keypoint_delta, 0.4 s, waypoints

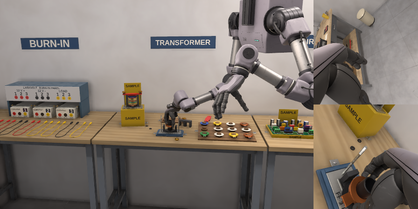R 74 628 1861, -1 100 0, -46 0 89, 49, tips 14 15 124, 23 79 125, 5 78 125, -12 43 56, -28 40 50. L 278 335 1121, 22 95 -24, 96 -16 22, 96, tips 15 12 123, 26 -105 124, 5 -106 125, -16 -106 122, -40 -102 103. Base. Camera 686, 0 26 97, 100 2 0

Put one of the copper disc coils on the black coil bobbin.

R499526500494500512508500486t501512499i499493499m500494499r500499500l500500500 L501500500498500500498500501 B500500500
